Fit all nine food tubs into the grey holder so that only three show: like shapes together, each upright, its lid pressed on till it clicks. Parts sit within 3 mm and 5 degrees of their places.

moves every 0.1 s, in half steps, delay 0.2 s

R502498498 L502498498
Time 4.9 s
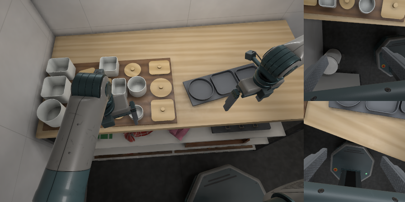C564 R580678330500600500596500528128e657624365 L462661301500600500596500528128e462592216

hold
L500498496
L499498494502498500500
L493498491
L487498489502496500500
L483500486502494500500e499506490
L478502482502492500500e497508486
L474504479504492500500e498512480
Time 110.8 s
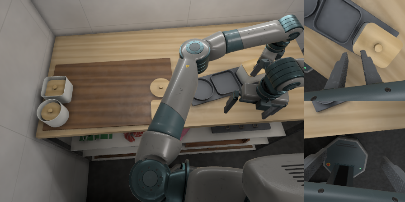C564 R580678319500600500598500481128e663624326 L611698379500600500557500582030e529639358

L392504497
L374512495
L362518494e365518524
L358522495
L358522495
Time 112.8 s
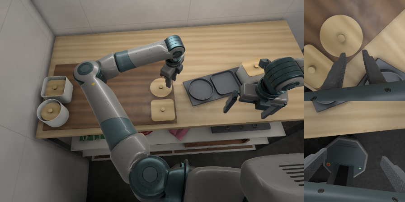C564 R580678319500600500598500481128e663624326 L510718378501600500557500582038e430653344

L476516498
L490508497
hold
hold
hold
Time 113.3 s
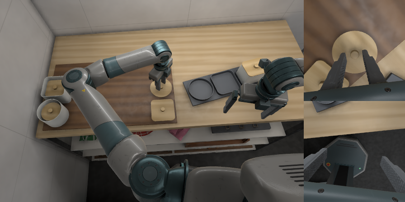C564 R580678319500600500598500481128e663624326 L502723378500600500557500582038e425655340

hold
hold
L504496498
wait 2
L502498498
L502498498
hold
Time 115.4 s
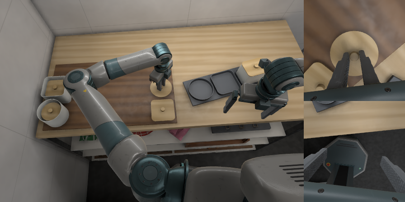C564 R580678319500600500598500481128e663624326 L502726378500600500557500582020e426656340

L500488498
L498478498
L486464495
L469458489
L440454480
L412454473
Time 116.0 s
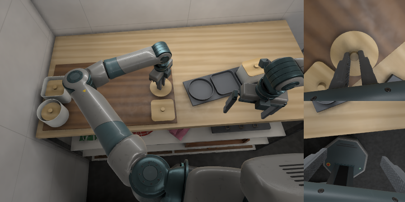C564 R580678319500600500598500481128e663624326 L501723377500600500557500582020e424654339

L391456467
L379458463
L375462461e419470407
L371466461
L371468461
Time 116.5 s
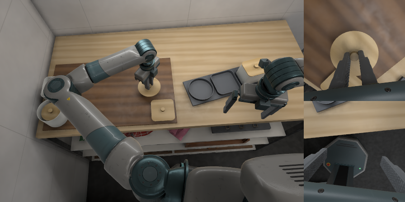C564 R580678319500600500598500481128e663624326 L482715372501600500557500582020e408649324

L369470460
L370470458
L370470458
L369472460
L369474460
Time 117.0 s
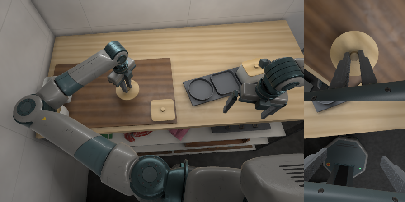C564 R580678319500600500598500481128e663624326 L455709365501600500557500582020e394644301

L369474460
L369476460
L369476460
L370478458e481490412
L368478458e484492418
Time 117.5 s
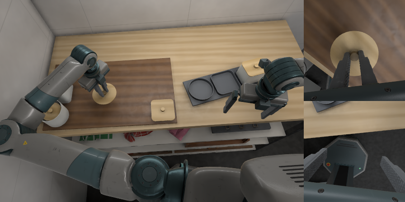C564 R580678319500600500598500481128e663624326 L428704357501600500557500582020e387640280

L368480458e489496427
L367480460e492496437
L367484460
L367486460
L369488460
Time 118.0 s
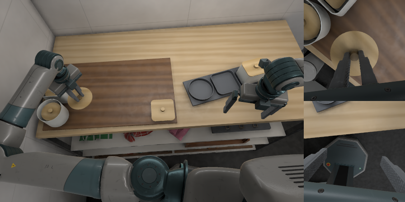C564 R580678319500600500598500481128e663624326 L401700349501600500557500582020e385639265

L381492464502498502500
L397496467
L424502474
L451506483500500502500
L475506491
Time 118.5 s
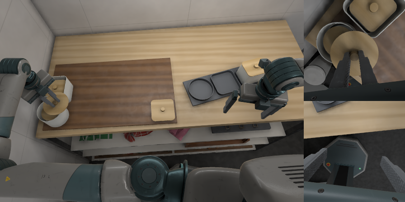C564 R580678319500600500598500481128e663624326 L377699342501600500556499583020e385638257

L490502495
hold
hold
L495498489
L490500483
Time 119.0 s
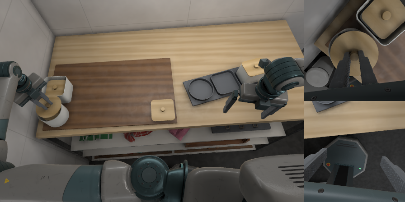C564 R580678319500600500598500481128e663624326 L372700341500600500556500583020e385637257

L490506483e499508492
L493510485
L497512492
L500512496
L502510498
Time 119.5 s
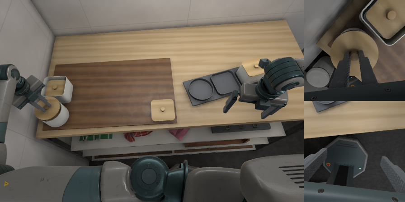C564 R580678319500600500598500481128e663624326 L370702339500600500556500583020e385638255

L502512498
L502514498
L500518498
L500520498
L502522498
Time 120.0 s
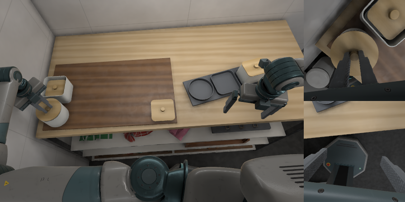C564 R580678319500600500598500481128e663624326 L370706339500600500556500583020e385638255

L502528498
L502532498
L500532496
hold
hold
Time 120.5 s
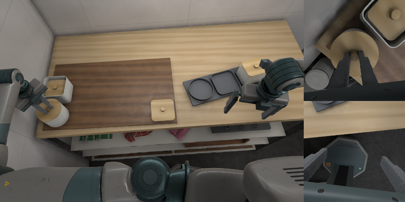C564 R580678319500600500598500481128e663624326 L370707339500600500556500583021e385638255

L500528498
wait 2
L500516498
L500504498
L500494496
L504484496
L517472496
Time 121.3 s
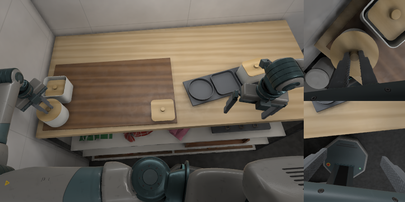C564 R580678319500600500598500481128e663624326 L370707339500600500556500583020e385638255

L537462494
L569458491502502500500
L598462488500504500500
L622464490500506500500e500502496
L636470490500506498500e500504502
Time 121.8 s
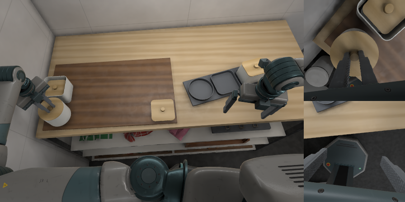C564 R580678319500600500598500481128e664624326 L378701338500600500557500582020e385637253

L644474493500506498500e499510512
L645476493500506498500
L647478495500506498500
L649480499500506498500
L649482501
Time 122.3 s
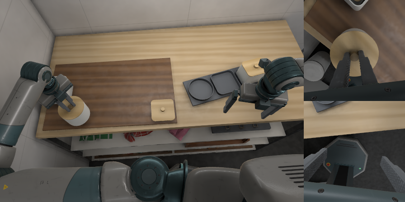C564 R580678319500600500598500481128e663624326 L406696337500600500560500580020e385638255

L648482505500506500500
L650484507
L650484509500506498500
L649486513
L647486515498506498500
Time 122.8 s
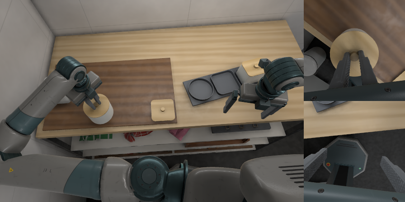C564 R580678319500600500598500481128e663624326 L436694338499600500563500578020e386639271

L647488517
L647488521500506500500
Re502502500 L646488523e564506655
L646488525502504498500e577502655
L646490529500504498500e589498652
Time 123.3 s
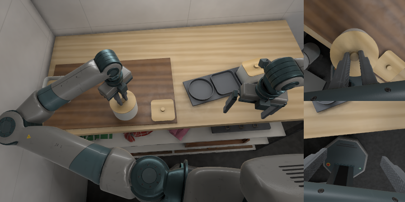C564 R580678319500600500598500481128e663624326 L465692343500600500566500575020e394641301

L646490531500506498500e601500649
L643492533500506500500e608498642
L643492537
L641492539502504500500
L641494541500506498500
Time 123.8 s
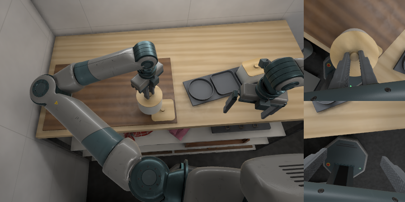C564 R580678319500600500598500481128e663624326 L494691349500600500568500573020e414641331

L640496543500506498500
L640496547500506498500
L640498549502506500500
L637500552
L635504554502506500500
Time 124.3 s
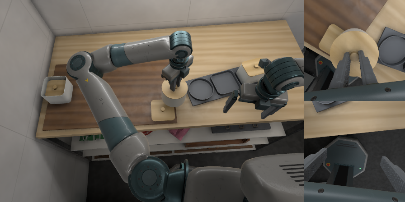C564 R580678319500600500598500481128e663623326 L523691359500600499571501571020e440641351

L631508556502506498500
L621512553502506498500
L604516547e601506531
L575518536502504498500e572504520
L548518523
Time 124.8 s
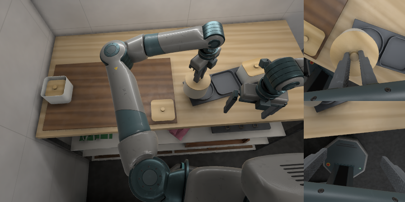C564 R580678319500600500598500481128e663623326 L548693370500600499573500568020e466642361

L523512512
hold
L500500500500500500500
hold
hold
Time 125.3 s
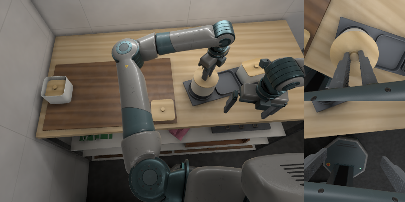C564 R580678319500600500598500481128e663623326 L555696373501600500574500567020e471643362

hold
hold
L498496498
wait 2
L496508498
L496520498
L496536498
L498542498
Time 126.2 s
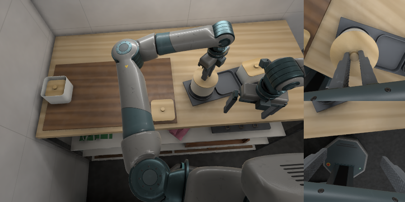C564 R580678319500600500598500481128e663623326 L554698373500600500574500567020e471644362

L500538498
L500526498
hold
hold
L500498496
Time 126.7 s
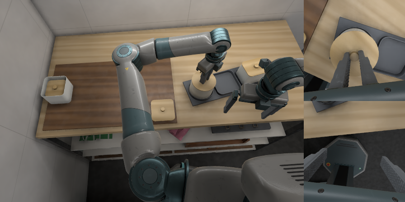C564 R580678319500600500598500481128e663623326 L554705373500600500574500567020e470648362

hold
hold
hold
L500498498500500500510
hold
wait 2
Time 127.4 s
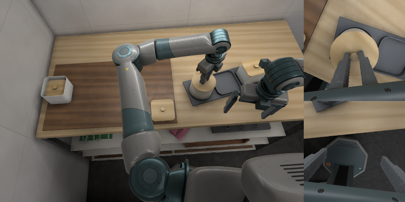C564 R580678319500600500598500481128e663623326 L554705373500600500574500567031e470648362

L498492498
L498482498
L496466496
L491450493
L472446483
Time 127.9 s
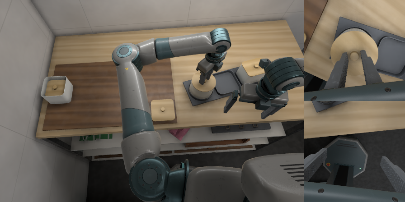C564 R580678319500600500598500481128e663623326 L554703373500600500574500567030e470647362

L447454468
L420472454500502500500
L398492441
L384512434500502500508
L379528429
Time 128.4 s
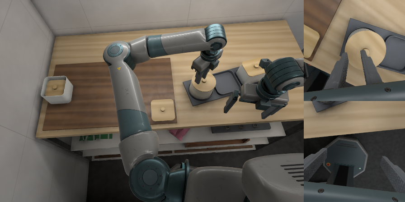C564 R580678319500600500598500481128e663623326 L543696367501600501575499567030e459643359

L381540429498502502500e377522443
L382550432498502502500
L388562434
L394574437498502502500
L407582444
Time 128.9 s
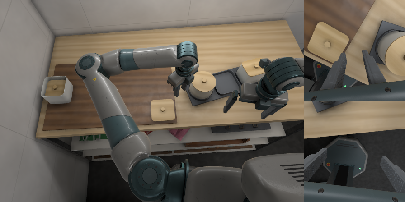C564 R580678319500600500598500481128e663623326 L519704354501600501575499566038e435648347

L424586454500502500500
L447578466
L470560481
L489538491
L496520496
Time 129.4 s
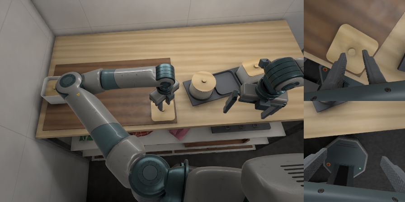C564 R580678319500600500598500481128e663623326 L504720345501600500576499565038e420656335

hold
hold
hold
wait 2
L504498498
hold
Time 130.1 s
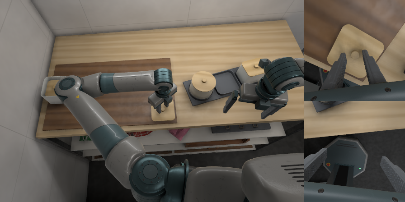C564 R580678319500600500598500481128e663623326 L503723345501600500576499565038e419657334

L504498498
hold
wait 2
L502504498
L502512498
L502516498
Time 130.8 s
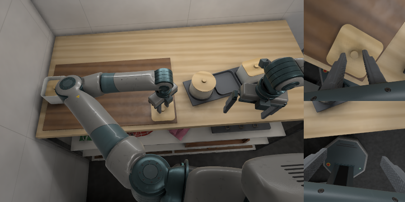C564 R580678319500600500598500481128e663623326 L504723345501600500576499565038e420658334

L502516498
L500510498
hold
hold
L502498498500500500462
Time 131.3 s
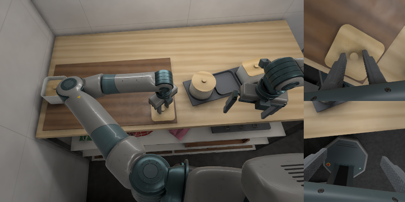C564 R580678319500600500598500481128e663623326 L504726345501600500576499565038e420659334

hold
L502498498
hold
L500496498
L500488498
L498476498
L486464501
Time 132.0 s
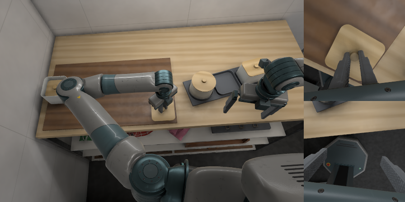C564 R580678319500600500598500481128e663623326 L504726345501600500576499565020e419659334

L467458505
L436454512
L410456517
L387456523
L375458523
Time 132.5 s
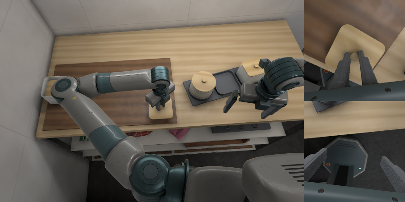C564 R580678319500600500598500481128e663623326 L497719347501600500576499565020e412654328

L369462525500500502500
L367464526
L367468526
L367468526
L365470526
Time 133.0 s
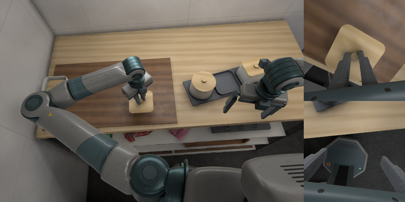C564 R580678319500600500598500481128e663623326 L472712352501600500576500565020e397647307

L365472526
L365472526
L365474526
L365474526
L365476526
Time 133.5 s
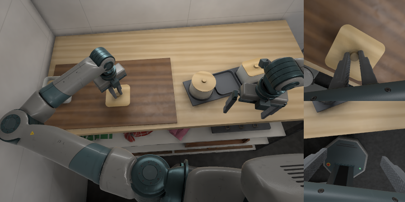C564 R580678319500600500598500481128e663623326 L444706358501600500576500565020e390642291

L365476526
L365478526
L364478528
L364478528
L365480526
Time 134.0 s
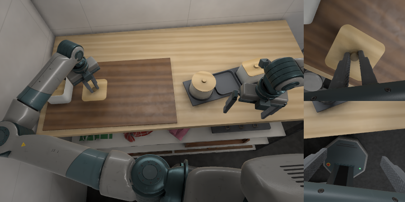C564 R580678319500600500598500481128e663623326 L416702364501600499576500565020e388640284

L363482526
L365486526
L366488528
L379494526
L393498521
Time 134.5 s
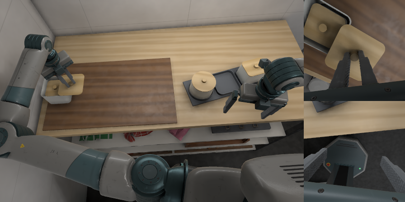C564 R580678319500600500598500481128e663623326 L388699370501600500576499565020e389641286

L422504516
L449506509
L475504505
hold
L498498500
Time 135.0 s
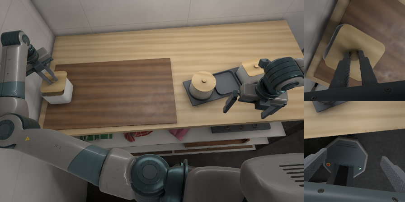C564 R580678319500600500598500481128e663623326 L370700374501600500576500565020e391642292

hold
hold
L499498488
L498500480
L496506477
L498510484
